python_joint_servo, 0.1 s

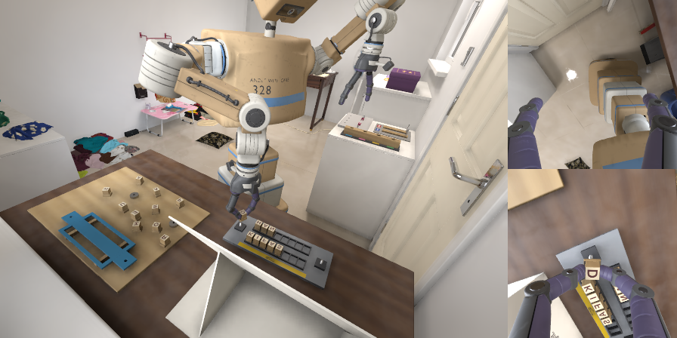R joints 99 38 -114 102 -70 2 59, 385 -288 814, -1 0 -100, -7 100 0, 11, tips 0 -14 145, 0 13 146. L joints 150 26 -112 117 -72 48 -91, 309 201 1090, 0 0 -100, 0 -100 0, 126, tips 0 75 146, 0 -74 147. Torso joints 458. Base. Camera 802 -574 1292, -68 50 -54, 54 84 10
right.servo_j([1.727, 0.662, -1.990, 1.784, -1.220, 0.030, 1.037])
right.gripper.move(0.011)
right.move_thumb(0.000, -0.014, 0.145)
right.move_index(0.000, 0.013, 0.146)
left.servo_j([2.610, 0.461, -1.949, 2.047, -1.252, 0.831, -1.595])
left.gripper.move(0.126)
left.move_thumb(0.000, 0.075, 0.146)
left.move_index(0.000, -0.074, 0.147)
torso.move(0.458)
base.move(0.000, 0.000, 0.000)

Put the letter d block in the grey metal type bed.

right.servo_j([1.709, 0.441, -2.002, 1.503, -1.192, 0.121, 0.737])
right.gripper.move(0.001)
right.move_thumb(0.000, 0.014, 0.128)
right.move_index(0.000, -0.027, 0.118)
left.servo_j([2.604, 0.463, -1.950, 2.052, -1.247, 0.825, -1.590])
torso.move(0.459)
